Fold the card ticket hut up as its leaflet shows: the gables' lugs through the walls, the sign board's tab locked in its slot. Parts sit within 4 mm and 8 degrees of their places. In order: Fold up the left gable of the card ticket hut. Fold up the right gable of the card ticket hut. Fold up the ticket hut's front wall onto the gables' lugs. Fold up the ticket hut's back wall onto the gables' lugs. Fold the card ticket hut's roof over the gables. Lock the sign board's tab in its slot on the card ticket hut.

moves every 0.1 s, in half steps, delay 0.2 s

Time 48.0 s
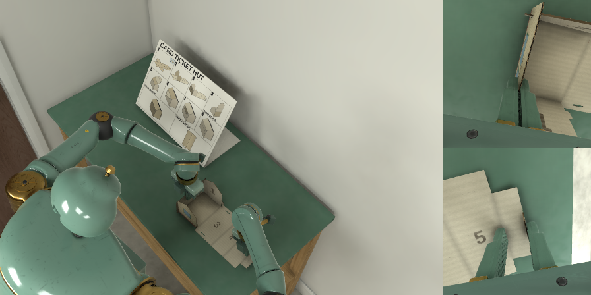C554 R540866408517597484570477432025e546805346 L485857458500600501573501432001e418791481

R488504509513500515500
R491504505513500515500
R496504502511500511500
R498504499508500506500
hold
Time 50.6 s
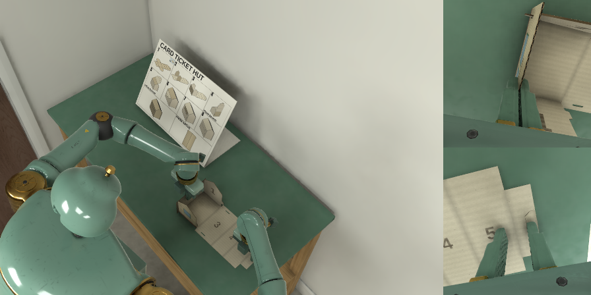C554 R538867410504600496571494430025e546807340 L485857458500600501573500432001e418791481

R507478491503500502540
R509464489505500504540
R509448492506500505540 L500500500
R501430496506500502540 L504500505
R487422500504498498539 L513498513
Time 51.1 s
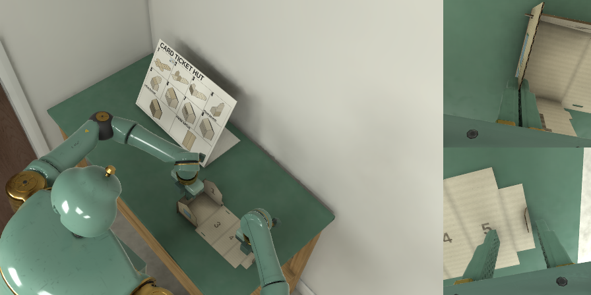C554 R540861408502600499572498430071e547803336 L485857458500600501573500432001e418791481

R463436512510496490500 L525498527
R439456523517492485500 L535498537
R424468530521490483500 L539498541498500499500
R420472532522492482500 L538498539498500496500
R424480532522492482500 L530498536495500494500
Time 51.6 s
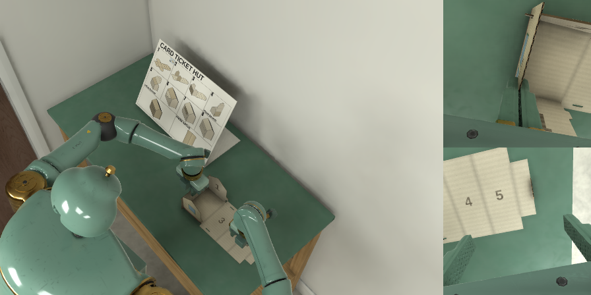C554 R531846411509599510574500433110e549798337 L491857465500600500573500432001e422790479

R431494533521490483500 L524498531493500492500
R445518536519490485500 L518498526492500491500
R456538537518492486500 L514498521491500488500
R462548539518492486500 L506500515490500487500
R464550540519492485500 L500500510488500486500
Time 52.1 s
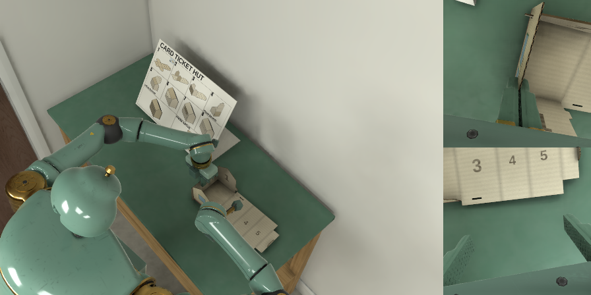C554 R513846421524592531580500440110e546803348 L498856474507600494573491432001e423792478

R468550541522492484500 L495500506488500486500
R471548544522494484500 L495498504487500487500
R479546544525496484500 L496500502490500490500
R486542545526498482500 L498500503495500494500
R495532542521498486500 L498500499497500498500
